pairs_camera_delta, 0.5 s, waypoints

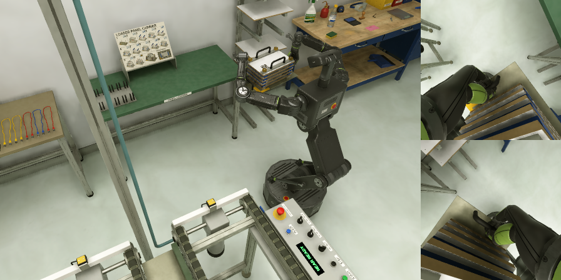R 583 -588 2410, -58 78 24, 58 18 79, 0, tips 17 45 122, 22 53 126, 7 46 123, -13 49 122, -28 60 110. L 267 -452 2286, 60 18 78, 57 -78 -26, 0, tips 16 -47 123, 21 -54 125, 6 -48 123, -13 -51 123, -28 -63 110. Base. Camera 2442, -1 -68 -73

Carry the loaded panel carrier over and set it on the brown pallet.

R: position x=+3 y=-7 z=-6 rotation rx=-0.1 ry=+0.7 rz=-0.2 grip=+1 thumb thumb_x=+4 thumb_y=+35 thumb_z=-23 index index_x=-4 index_y=-26 index_z=-14 middle middle_x=-2 middle_y=-7 middle_z=-4 ring ring_x=+2 ring_y=-8 ring_z=-3 little little_x=+0 little_y=-7 little_z=-1 | L: position x=-4 y=-4 z=-9 rotation rx=-0.6 ry=-0.2 rz=-0.3 thumb thumb_x=+6 thumb_y=-37 thumb_z=-25 index index_x=-2 index_y=+24 index_z=-13 middle middle_x=+0 middle_y=+9 middle_z=-5 ring ring_x=+2 ring_y=+10 ring_z=-4 little little_x=+1 little_y=+5 little_z=-1 | base forward=-20 left=-31 turn_left=+0.4
